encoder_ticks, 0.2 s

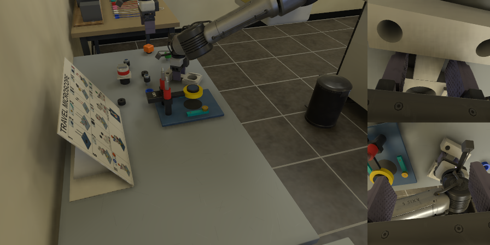R joints 80 29 -80 106 83 -97 76, 488 -83 296, 0 0 -100, 0 -100 0, 94. L joints 65 -6 -112 84 65 -70 62, 349 -132 21, 0 0 -100, -60 -80 0, 49. Torso joints 389. Base. Camera 645 1016 694, -21 -74 -64, -96 27 -1
2958,2378,1137,3252,2991,942,2909,94,2782,1985,776,3004,2793,1249,2756,49,389,0,0,2048

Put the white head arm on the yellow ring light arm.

2957,2378,1137,3252,2990,943,2908,94,2781,1983,769,2998,2792,1257,2755,49,390,0,0,2048
